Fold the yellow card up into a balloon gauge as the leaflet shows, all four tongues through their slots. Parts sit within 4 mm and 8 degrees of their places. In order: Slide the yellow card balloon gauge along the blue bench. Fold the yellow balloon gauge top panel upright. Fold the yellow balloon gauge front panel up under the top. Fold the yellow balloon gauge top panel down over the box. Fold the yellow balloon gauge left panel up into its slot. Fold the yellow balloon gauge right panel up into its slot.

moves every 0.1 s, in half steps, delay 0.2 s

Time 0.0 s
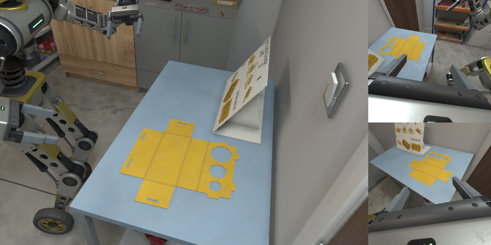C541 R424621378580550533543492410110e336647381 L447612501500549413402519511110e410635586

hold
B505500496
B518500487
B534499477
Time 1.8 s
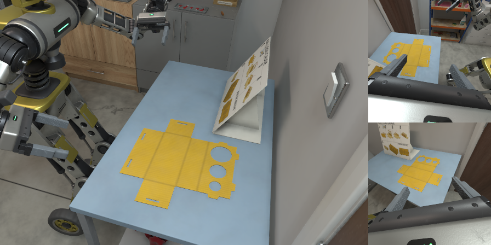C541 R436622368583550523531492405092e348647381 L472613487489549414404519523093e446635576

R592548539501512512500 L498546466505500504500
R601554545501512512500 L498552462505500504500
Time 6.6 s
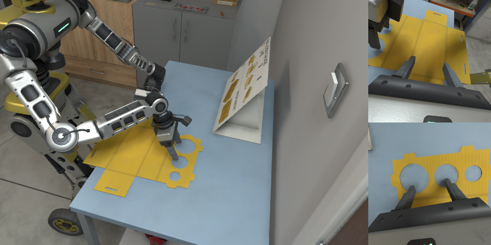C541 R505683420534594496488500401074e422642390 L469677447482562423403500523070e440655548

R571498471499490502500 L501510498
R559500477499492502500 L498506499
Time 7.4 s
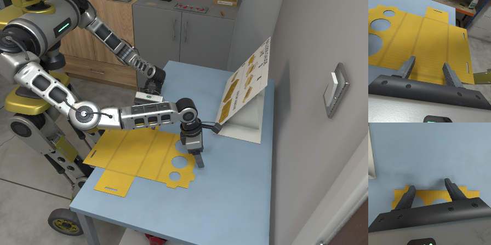C541 R525682412531595499497500400074e437631401 L470679447482562423403500523070e439656548

R513520495 L507522503499502502500
R510520498 L505528503
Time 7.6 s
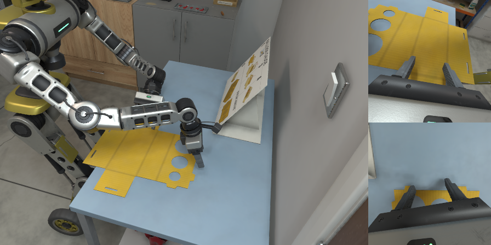C541 R525682412531595499497500400074e437631401 L470679447482562423403501523070e439656548

R502514501 L502526501500500500500
R490508502 L500524500
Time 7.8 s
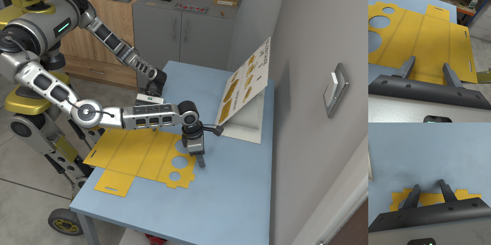C541 R527684411530595499497500400050e438630403 L471682447481561423403500523070e439656547

R486504502 L499528502
L498530504
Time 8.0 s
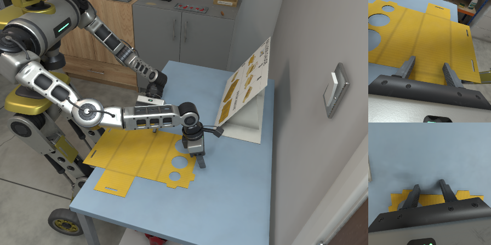C541 R527685412531595499497500400050e438630404 L471684447482561423403500523070e438656547

R496504500
hold
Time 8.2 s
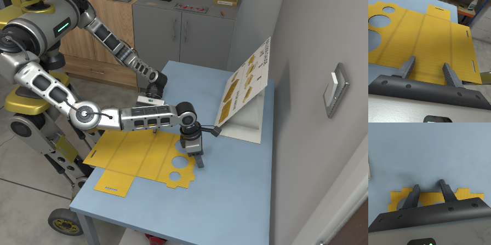C541 R525685412531595499497500400050e437632402 L471684446482559422403501523070e438657547

hold
R498496499502500501500
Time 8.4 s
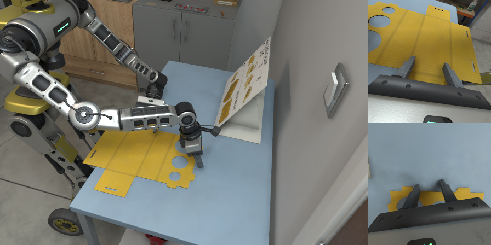C541 R525685412531595499497500400050e437632402 L471684446482559421403501523070e437657547

R496490500506498501500
R496486500518496500500
